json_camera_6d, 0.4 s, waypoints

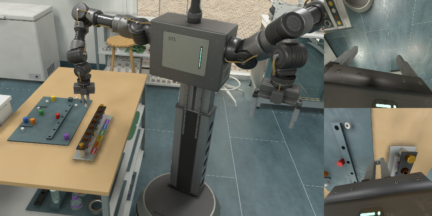R -434 -28 1710, -6 85 52, 99 -3 15, 15. L 345 32 948, -4 85 52, 89 28 -37, 110. Base. Camera 990, 4 -85 -52
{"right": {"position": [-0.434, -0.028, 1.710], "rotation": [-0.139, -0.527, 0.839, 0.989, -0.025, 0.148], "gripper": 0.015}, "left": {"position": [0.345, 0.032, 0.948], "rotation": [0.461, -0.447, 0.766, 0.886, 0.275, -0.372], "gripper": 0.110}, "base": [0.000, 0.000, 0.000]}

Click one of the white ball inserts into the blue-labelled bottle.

{"right": {"position": [-0.363, 0.002, 1.628], "rotation": [-0.139, -0.522, 0.842, 0.989, -0.035, 0.142], "gripper": 0.008}, "left": {"position": [0.346, 0.033, 0.948], "rotation": [0.461, -0.448, 0.766, 0.886, 0.276, -0.372], "gripper": 0.110}, "base": [0.000, 0.000, 0.000]}
